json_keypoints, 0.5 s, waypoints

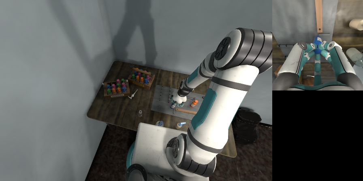R 441 -33 110, 0 0 -100, -52 85 0, 18, tips 0 -18 146, 17 -6 146, 10 13 146, -9 13 146, -16 -5 146. Base. Camera 9 200 923, 51 10 -86, 20 -98 0
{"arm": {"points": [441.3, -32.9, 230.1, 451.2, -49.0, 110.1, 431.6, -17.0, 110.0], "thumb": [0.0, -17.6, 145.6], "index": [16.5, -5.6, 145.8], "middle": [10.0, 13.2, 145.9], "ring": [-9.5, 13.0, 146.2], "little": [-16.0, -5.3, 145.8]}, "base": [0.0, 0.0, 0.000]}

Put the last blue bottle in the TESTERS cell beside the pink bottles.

{"arm": {"points": [452.9, 27.9, 297.1, 459.0, 18.1, 177.1, 447.0, 37.6, 177.1], "thumb": [0.0, -6.0, 139.5], "index": [-0.6, 0.3, 135.9], "middle": [-1.4, -1.4, 135.8], "ring": [1.5, -2.5, 135.7], "little": [-0.2, -0.3, 135.9]}, "base": [-0.2, -0.5, 0.000]}
